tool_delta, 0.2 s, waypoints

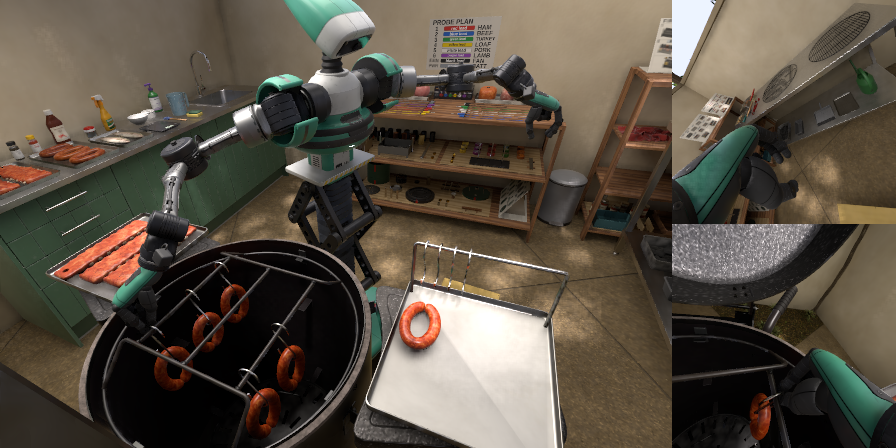R -423 547 451, 12 97 -23, -88 0 -48, 0, tips 10 43 125, 19 47 124, 6 45 63, -10 43 56, -22 42 51. L 584 374 974, 15 98 11, -99 14 8, 31, tips 15 -24 125, 24 -70 125, 6 -70 125, -10 -40 66, -21 -39 60. Base. Camera 1566, -3 56 83, 100 6 0

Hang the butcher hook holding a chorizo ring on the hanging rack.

R498501502501500494500t501502500i500499500r500500500l500500500 L500500500500500500499t500500500i500499500m500500500l500500500
